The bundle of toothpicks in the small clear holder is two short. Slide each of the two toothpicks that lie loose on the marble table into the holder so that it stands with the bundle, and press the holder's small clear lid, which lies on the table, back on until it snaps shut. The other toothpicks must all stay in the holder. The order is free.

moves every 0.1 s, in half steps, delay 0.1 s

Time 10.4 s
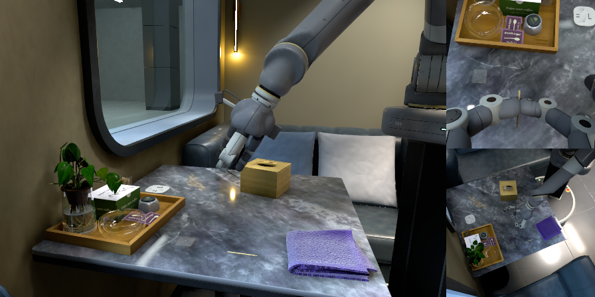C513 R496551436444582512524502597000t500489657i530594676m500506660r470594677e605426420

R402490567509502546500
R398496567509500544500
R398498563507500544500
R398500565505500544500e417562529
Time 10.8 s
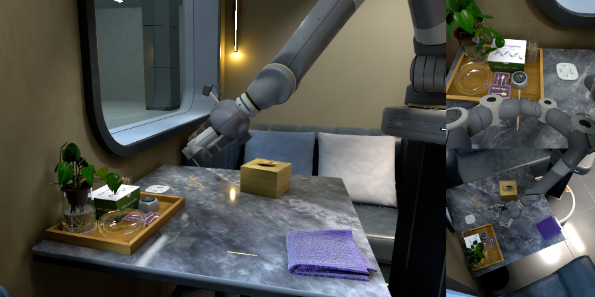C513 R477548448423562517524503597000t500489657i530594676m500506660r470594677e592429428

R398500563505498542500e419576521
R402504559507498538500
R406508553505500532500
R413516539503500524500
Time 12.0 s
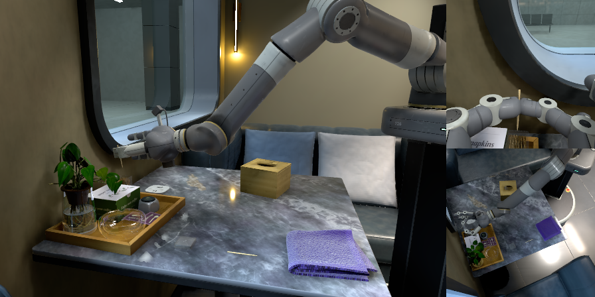C513 R429553470404521519521507598000t500489657i530594676m500506660r470594677e561467439

hold
R500500500
hold
hold
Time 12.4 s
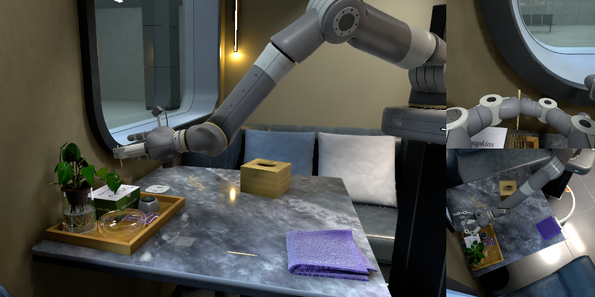C513 R429553470404521519521507598000t500489657i530594676m500506660r470594677e561467439

R502502496502500502500
R504506492504502504500
R508514484508504506500
R509520478510506508500
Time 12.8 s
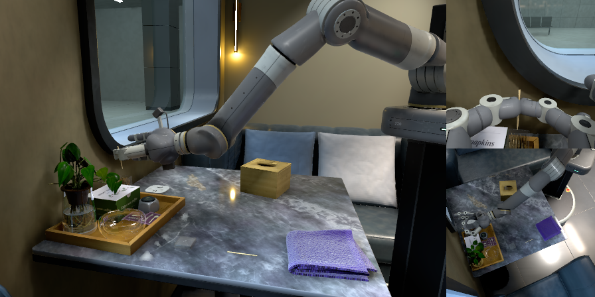C513 R429554468404518521522504597000t500489657i530594676m500506660r470594677e561470436

R509526480510506508500
R508530486506504506500
R506534496e498540486
R504534498502500502500
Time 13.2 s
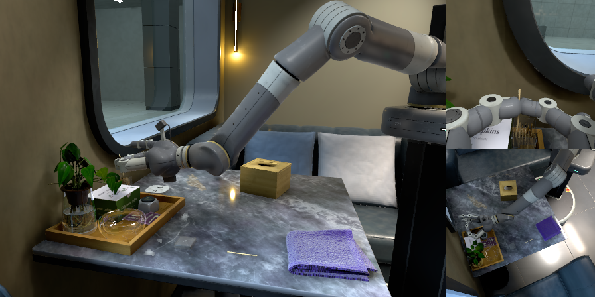C513 R431561465404513525525500597000t500489657i530594676m500506660r470594677e562478431

R504532498
R504524500m500492495
R502514500t500503499m500496498
Rt500499500m500501500
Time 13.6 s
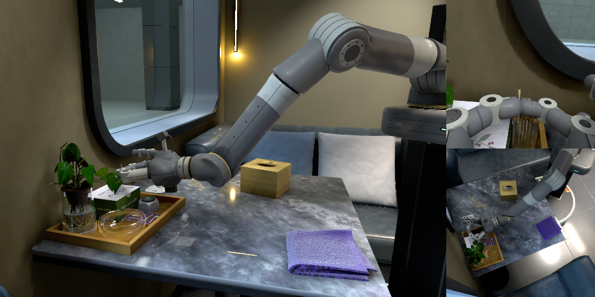C513 R432566465404512525525500597000t500489657i530594676m500506660r470594677e561483431

Rt500498500m500502500
Rt500496500m500503500
Rt500494500i500506497m500507500r500506497
Rt500493500i500518491m500509500r500517491
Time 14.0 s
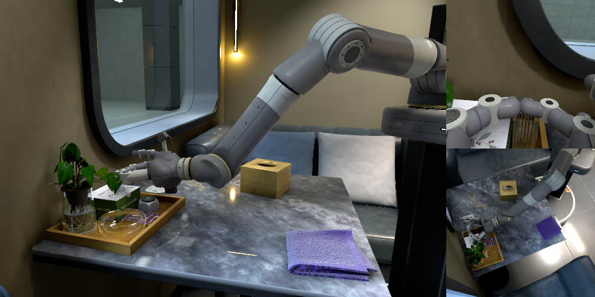C513 R432566465404512525525500597000t500486657i530595676m500509660r470595676e561483431

Ri500520489m500508500r500520488
Ri500518488r500519487
Ri500512491r500514490
Ri500510492r500510492
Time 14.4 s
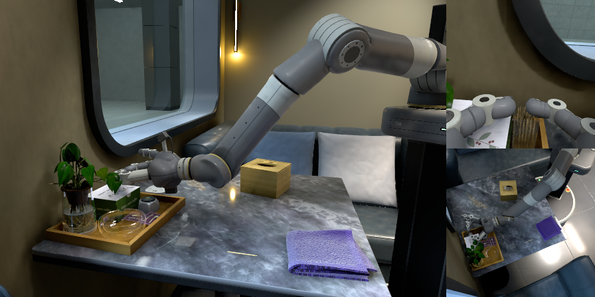C513 R432566465404512525525500597013t500481657i530618663m500517660r470618662e561483431

Rt500499501
Ri500503497r500503497
Ri500502498
hold
hold
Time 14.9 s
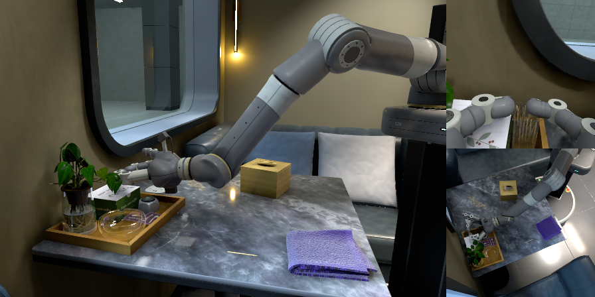C513 R432566465404512525525500597014t500480658i530624657m500517660r470624657e561483431

R508494498
R518486495498500498500
R536470489498500496500
R556456486498500494500
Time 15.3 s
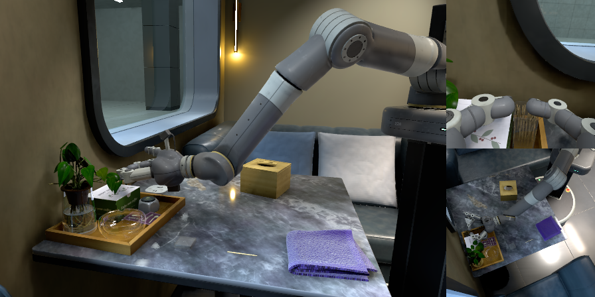C513 R436563464404514525525500597014t500480658i530624657m500517660r470624657e563477429

R571452474498500490500
R577456464496500484500
R580466446493500476500
R582478429491500466500
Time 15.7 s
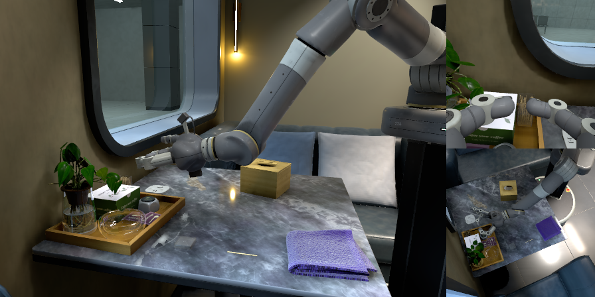C513 R453554456406526524524500597014t500480658i530624657m500517660r470625657e573456425

R583486417491500460500
R585490411489500456500
R576494420491500458500
R560494436493500466500e565466464
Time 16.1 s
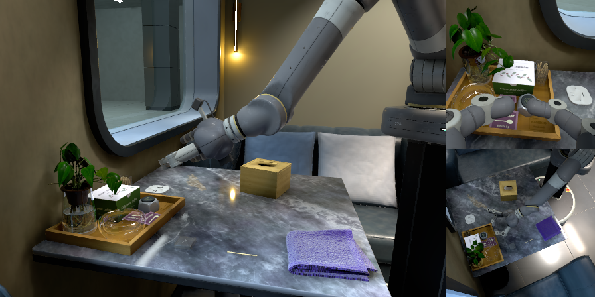C513 R471552439418553521524500597014t500480658i530624657m500517660r470625657e589438421

R548498448493500472500e563488452
R545500455493500474500e566510434
R537502461493500478500
R525498465496500484500
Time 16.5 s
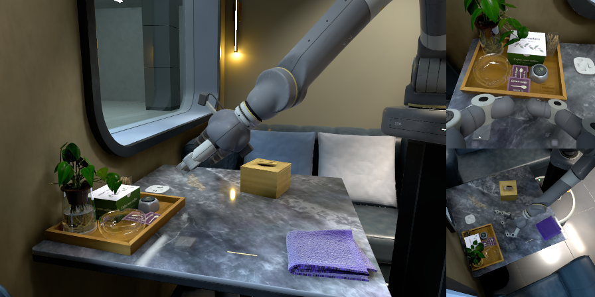C513 R481553429429569518524500597014t500480658i530624657m500517660r470625657e603440408

R519498469498498488500e560564420
R521498473498498488500e533532463
R521502483496500486500e521518479
R521504479496500486500e517514483
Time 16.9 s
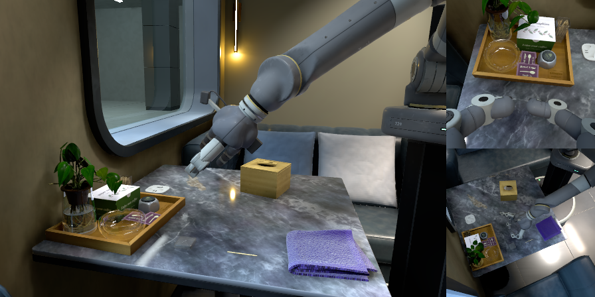C513 R486552423436576515523501597014t500480658i530624657m500517660r470625657e613449396

R525506473498500484500e514512488
R535522461493500470500
R545542451489500456500
R546556449488500450500
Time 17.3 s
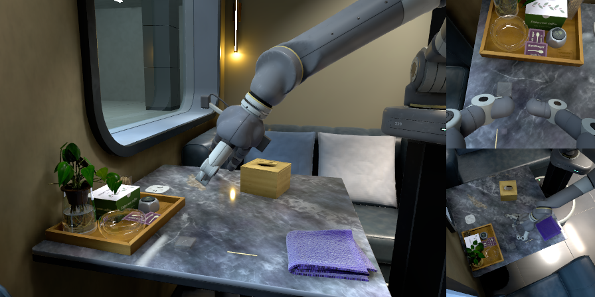C513 R494558415454588511524500597014t500480658i530625657m500517660r470625657e613452394

R547562451488498448500
R543562453486498448500
R537560457487500452500
R527546467489500462500
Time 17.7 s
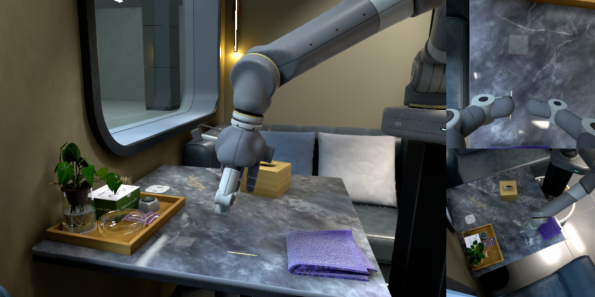C513 R504571404488599503523499597014t500480658i530625657m500517660r470625657e600457398

R519530477491498474500
R510512490
R502504498498500496500
hold
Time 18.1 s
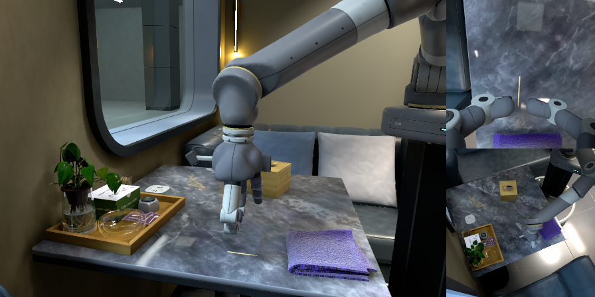C513 R507575401500600500523500597014t500480658i530625657m500517660r470625657e595460400

R500500500
R500502500
R500514500
R500528500
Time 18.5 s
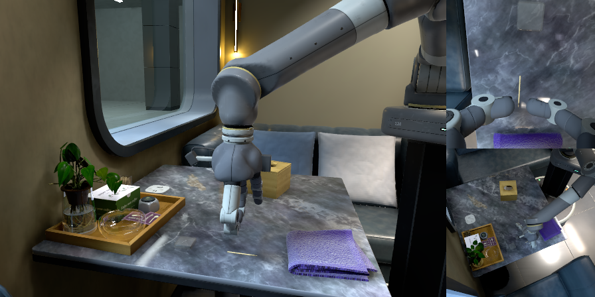C513 R507576401500600500523500597014t500480658i530625657m500517660r470625657e594461400

R500544500
R500552500
R500548502
R498536500
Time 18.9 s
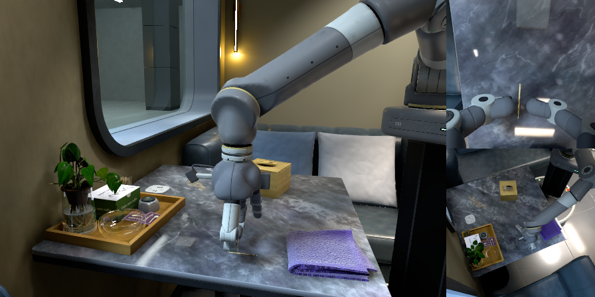C513 R507586401500600500523500597014t500480658i530625657m500517660r470625657e592467400

R500522500
R500512500
hold
hold
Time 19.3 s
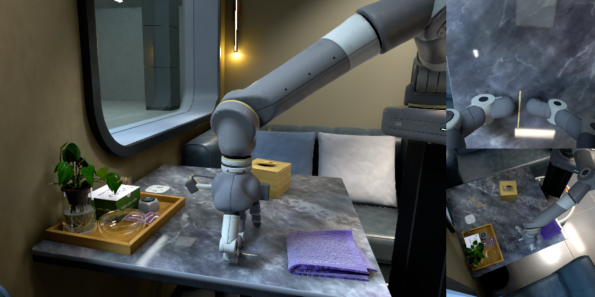C513 R507590401500600500523500597014t500480658i530625657m500517660r470625657e591469400

Rt500504500m500496500
Rt500505500m500495500
hold
Rt500504500m500495500
Rt500503500m500495500
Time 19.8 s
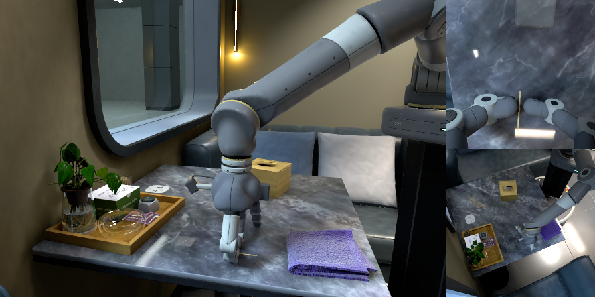C513 R507590401500600500523500597005t500484658i530625657m500513660r470625657e591469400

Rt500504500
Rt500504500m500496500
Rt500504500
Rt500500499m500499500
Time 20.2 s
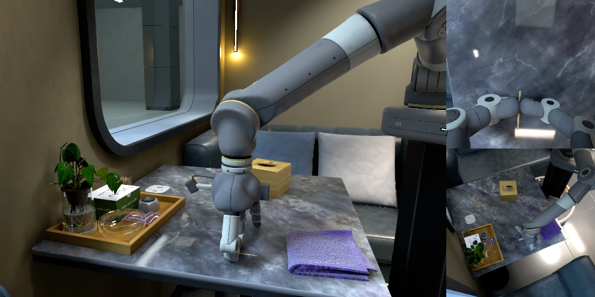C513 R507589401500600500523500597000t500488658i530625657m500509660r470625657e591469400

R500502500t500502498i500497503m500495497r500497503
Rt500504497i500493506m500491495r500493506
Rt500506497m500490495r500493506
R500500500i500492506r500492506
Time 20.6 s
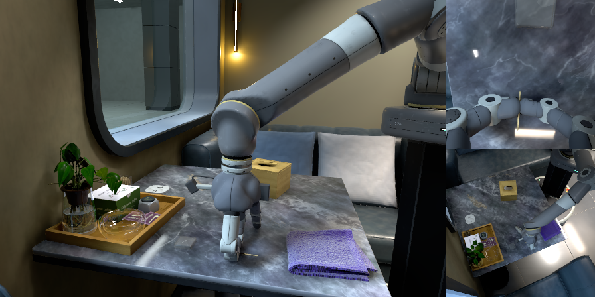C513 R507590401500600500523500597000t500488657i530620661m500507659r470620661e591469400

R500492498i500492506r500492506
R500484498t500503499i500492506m500495497r500492506
R500478500t500502499i500492506m500496498r500492505
R500474500i500494504r500493505
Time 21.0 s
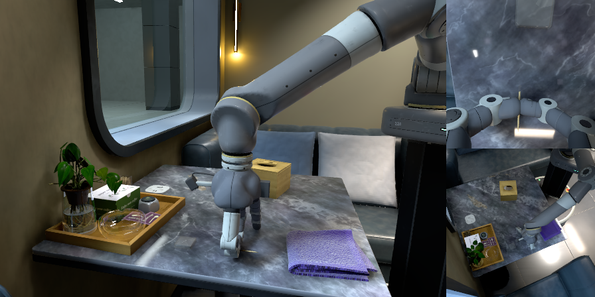C513 R507587401500600500523500597000t500489657i530612667m500506659r470612667e592467400

R500468500i500498501r500496502
R500462500
R500456500r500501499
R500458502
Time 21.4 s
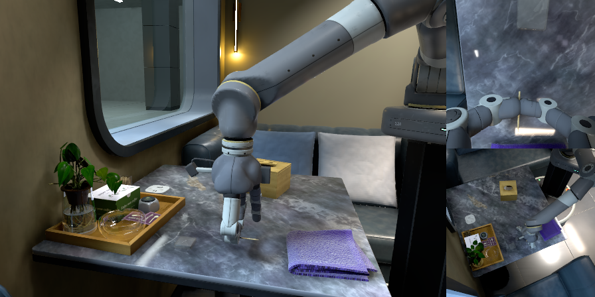C513 R507579401500600500523500597000t500489657i530609668m500506659r470608669e594462401

R500474502
R500492500
hold
hold
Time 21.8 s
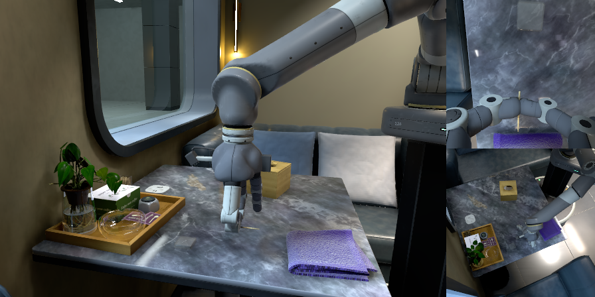C513 R507575401500600500523500597000t500489657i530610668m500506659r470609669e595460401

R492486510502500508500r500502499e516496492
R483470521505500520500
R471448535509500536500
R457430549514502550500
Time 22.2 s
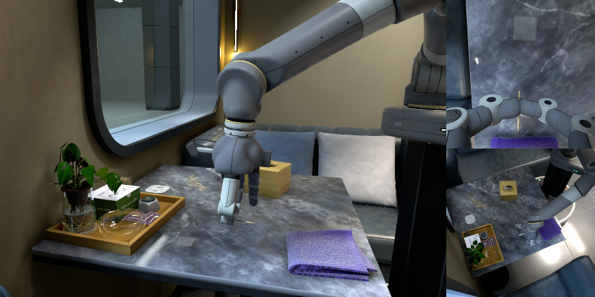C513 R503569406485599503523500597000t500489657i530610668m500506659r470611668e601456399

R450420558514502558500
R448420562516500560500
R444436566516502556500
R442456566514502550500
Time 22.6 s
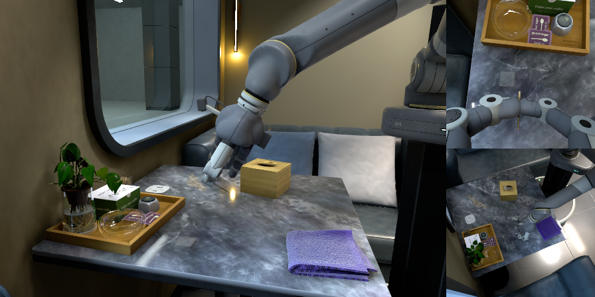C513 R490552419447584513524500597000t500489657i530610668m500506659r470611667e614449396

R450474556511500538500
R465490543507500524500
R475498533505502518500
R477502529504502514500
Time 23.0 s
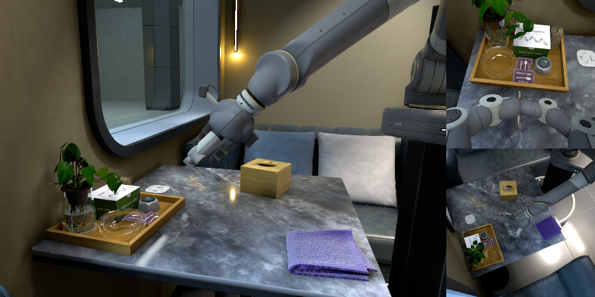C513 R481549429431570517524500597000t500489657i530610668m500506659r470611667e608442404

R477500527504502514500
R475496527502500514500
R471494529502500516500e454480557
R455496545507500522500e447504544
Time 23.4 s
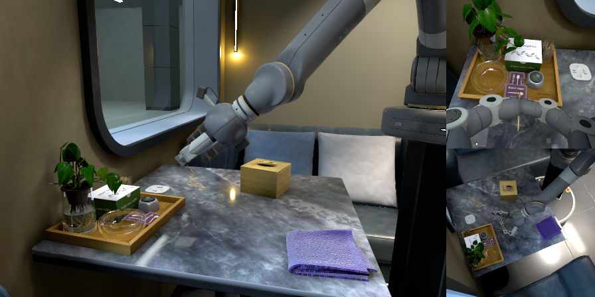C513 R475548436424562520525500597000t500489657i530610668m500506659r470611667e596434419

R440498562509500530500e433520546
R426498578507500538500e427540540
R421500586509498542500
R418502583511498542500
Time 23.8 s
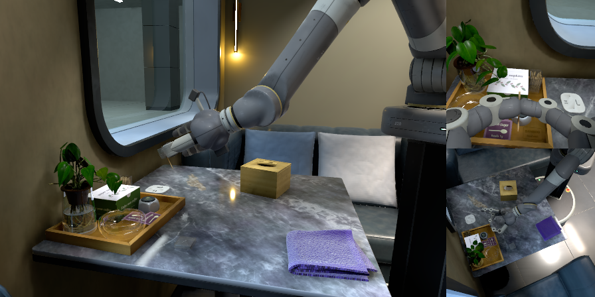C513 R460547451411538523525500597000t500489657i530610668m500506659r470611668e581442427

R418504579509500538500
R422512564507500530500
R425518546505500520500
R427522532502500512500
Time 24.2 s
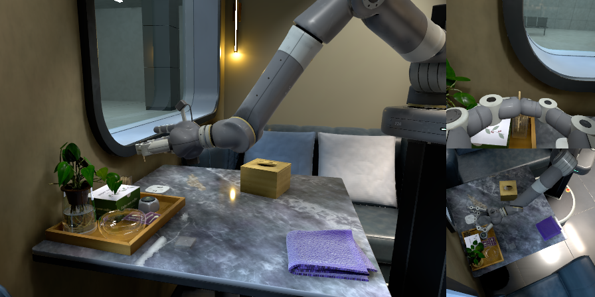C513 R442549464404517524525500597000t500489657i530610668m500506659r470611668e567460431

R431522524502500508500
R445518518502500506500
R462514511
R480508507
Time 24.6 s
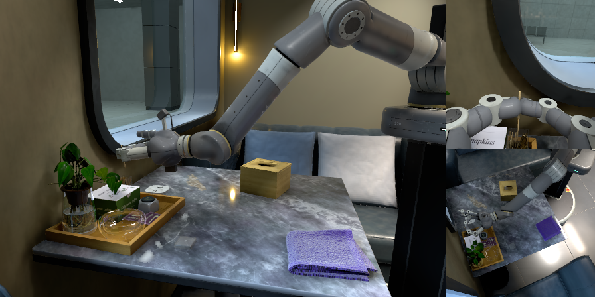C513 R430553468404512524525500597000t500489657i530610668m500506659r470611668e561471435

R492502502
hold
hold
R498508498502500502500
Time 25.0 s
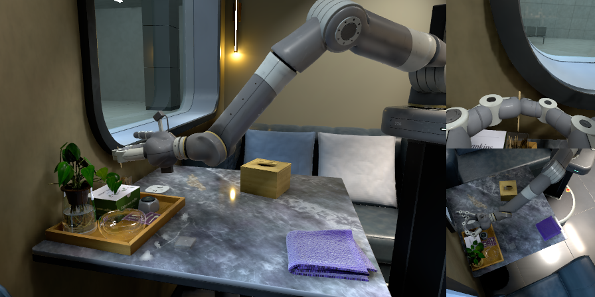C513 R429553468404513524525500597000t500489657i530610668m500506659r470611668e561472436

R496518496
R498528496500500502500
R500534498
R502538498500500502500
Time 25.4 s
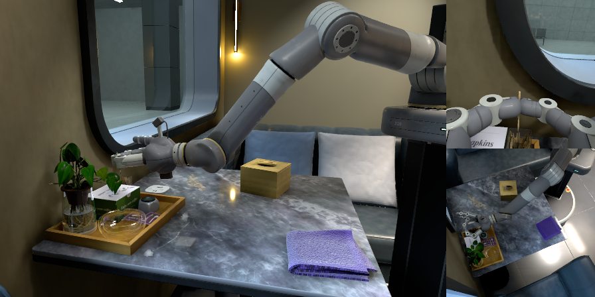C513 R428559468404511525525500597000t500489657i530610668m500506659r470611668e560478436

R502538498e496536496
R504532500e498530494
R504522500t500501500
R502510500m500499499
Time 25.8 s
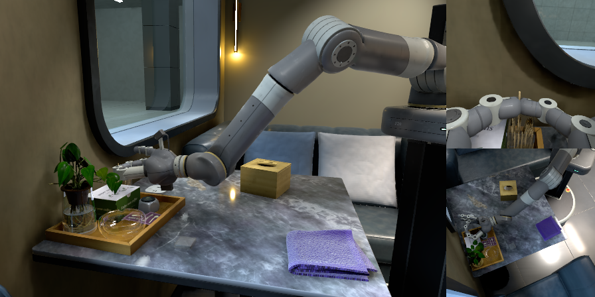C513 R429565467404510524525500597000t500489657i530610668m500506660r470611668e559484435

Rt500499500m500501500
Rt500498500m500502500
Rt500496500m500504500
Rt500493500i500503498m500508500r500502498
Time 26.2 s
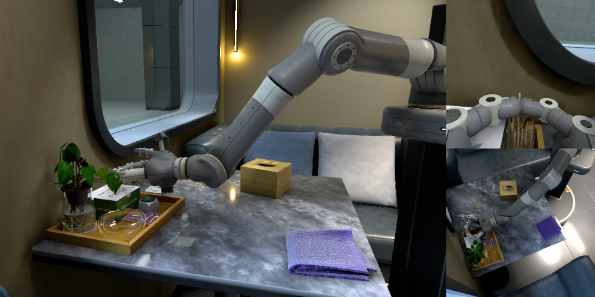C513 R429566467404510524525500597000t500488657i530610668m500508660r470611668e559484435

Rt500493500i500508494m500509500r500508494
Ri500511492r500511492
Rt500496501i500510492
Ri500507494r500506495
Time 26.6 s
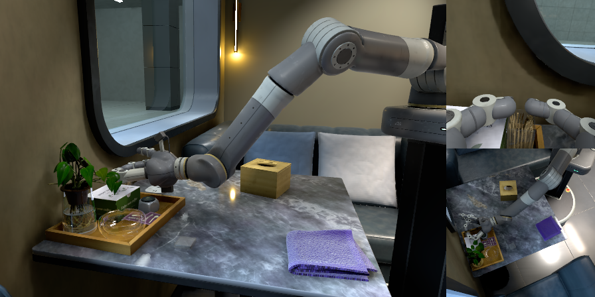C513 R429566467404510524525500597012t500481657i530620661m500516660r470621660e559484435

Rt500499500i500504496r500504497
Ri500503498m500501500
hold
hold
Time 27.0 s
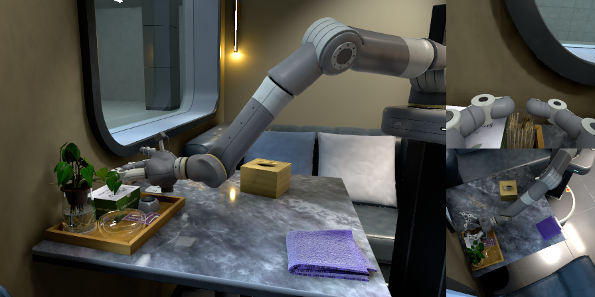C513 R429566467404510524525500597014t500480657i530625657m500517660r470625657e559484435

hold
R512492498
R528480493500500498500
R548462487500500496500
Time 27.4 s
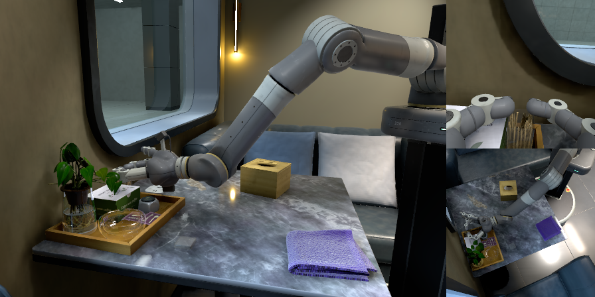C513 R432564467404511524525500597014t500480657i530625657m500518660r470625657e560481434

R563452478498502494500t500495500m500504500
R573454464498502490500t500487501m500513500
R574462446496502484500t500484501m500516500
R574476424493502474500
